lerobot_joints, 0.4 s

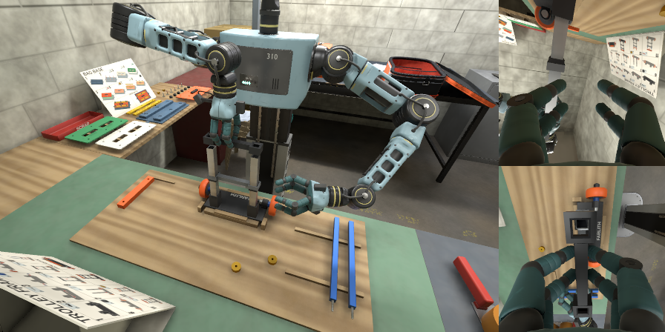R joints 113 24 -102 112 108 -80 -94, 373 -21 308, 1 0 -100, -100 2 -1, 10, tips 19 -14 130, 19 12 130, -19 13 131, -19 -13 131. L joints 30 70 -71 98 -1 50 -29, 410 156 185, 22 -97 -6, 95 23 -21, 39, tips 18 28 131, 19 -28 131, -19 -28 131, -19 28 131. Torso joints 809. Base. Camera 927 222 652, -78 -24 -58, -31 95 3
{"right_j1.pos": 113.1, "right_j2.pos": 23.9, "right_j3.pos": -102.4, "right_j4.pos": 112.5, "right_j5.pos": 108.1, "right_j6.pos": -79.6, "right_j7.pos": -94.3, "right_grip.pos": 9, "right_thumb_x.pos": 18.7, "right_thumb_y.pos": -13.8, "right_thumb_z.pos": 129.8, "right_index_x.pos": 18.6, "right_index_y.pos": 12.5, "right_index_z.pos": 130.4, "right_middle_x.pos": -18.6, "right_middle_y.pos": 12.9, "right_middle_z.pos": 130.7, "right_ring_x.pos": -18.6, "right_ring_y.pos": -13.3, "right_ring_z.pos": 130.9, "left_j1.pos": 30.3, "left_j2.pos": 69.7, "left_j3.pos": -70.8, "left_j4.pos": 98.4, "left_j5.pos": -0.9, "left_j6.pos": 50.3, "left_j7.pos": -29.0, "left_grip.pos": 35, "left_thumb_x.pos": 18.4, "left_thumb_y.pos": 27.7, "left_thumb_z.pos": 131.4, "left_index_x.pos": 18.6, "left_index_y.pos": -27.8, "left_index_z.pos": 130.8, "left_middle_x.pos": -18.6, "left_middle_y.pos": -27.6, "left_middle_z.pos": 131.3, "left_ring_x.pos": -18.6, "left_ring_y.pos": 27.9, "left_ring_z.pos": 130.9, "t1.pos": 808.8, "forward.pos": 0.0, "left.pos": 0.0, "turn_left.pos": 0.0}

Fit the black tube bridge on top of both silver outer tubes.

{"right_j1.pos": 112.2, "right_j2.pos": 23.8, "right_j3.pos": -102.8, "right_j4.pos": 112.8, "right_j5.pos": 107.4, "right_j6.pos": -78.4, "right_j7.pos": -94.3, "right_grip.pos": 0, "right_thumb_x.pos": 18.7, "right_thumb_y.pos": -0.4, "right_thumb_z.pos": 123.8, "right_index_x.pos": 18.6, "right_index_y.pos": -9.5, "right_index_z.pos": 118.7, "right_middle_x.pos": -18.6, "right_middle_y.pos": -10.2, "right_middle_z.pos": 118.9, "right_ring_x.pos": -18.6, "right_ring_y.pos": 10.0, "right_ring_z.pos": 119.1, "left_j1.pos": 30.2, "left_j2.pos": 69.7, "left_j3.pos": -70.8, "left_j4.pos": 98.2, "left_j5.pos": -0.9, "left_j6.pos": 50.5, "left_j7.pos": -29.1, "left_grip.pos": 35, "left_thumb_x.pos": 18.4, "left_thumb_y.pos": 27.8, "left_thumb_z.pos": 131.4, "left_index_x.pos": 18.6, "left_index_y.pos": -28.0, "left_index_z.pos": 130.8, "left_middle_x.pos": -18.6, "left_middle_y.pos": -28.2, "left_middle_z.pos": 131.2, "left_ring_x.pos": -18.6, "left_ring_y.pos": 28.1, "left_ring_z.pos": 130.9, "t1.pos": 809.6, "forward.pos": 0.0, "left.pos": 0.0, "turn_left.pos": 0.0}
